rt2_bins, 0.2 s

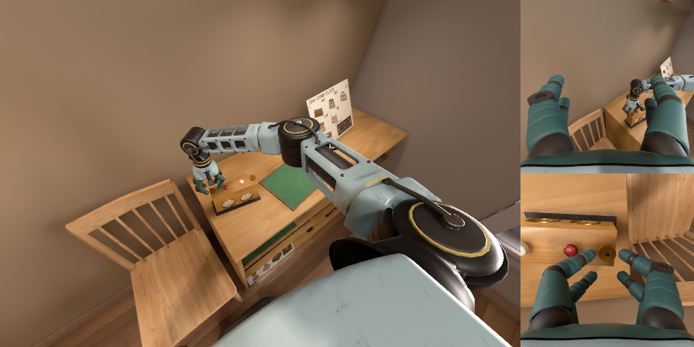R 570 -110 130, 1 0 -100, 10 99 0, 30, tips 18 -23 131, 19 23 131, -19 23 131, -19 -23 131. L 436 198 561, 79 -60 -14, -61 -79 -1, 112, tips 19 66 131, 19 -66 131, -19 -66 131, -19 66 131. Base. Head -33 48. Camera 119 -42 675, 55 -37 -75, -55 -83 0

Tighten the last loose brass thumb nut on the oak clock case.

0 128 129 128 128 128 143 187 128 128 128 128 128 128 128 128 128 128 128 128 128 128 128 128 128 128 0 128 128 128 128 128 128 128 128 128 128 128 128 128 128 128 128 128
